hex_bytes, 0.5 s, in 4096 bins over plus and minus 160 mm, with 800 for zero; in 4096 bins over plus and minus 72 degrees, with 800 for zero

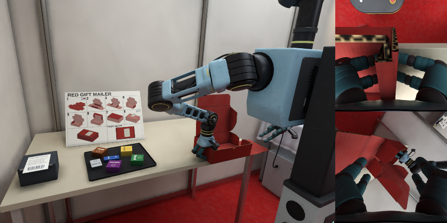R 556 391 960, -87 40 -31, -7 -70 -71, 88, tips 19 -52 132, 19 52 131, -19 52 131, -19 -52 131. L 207 496 860, 3 100 2, -92 3 -39, 4, tips 19 10 106, 19 -10 105, -19 -9 105, -19 10 104. Base. Camera 1273, 1 28 96, 100 -4 0

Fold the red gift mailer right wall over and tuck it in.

B1B4657EA864863B2383080088679D8007617A880076779D8008997A0800800800800800800FF0800800800800800800800800800800800800800800800
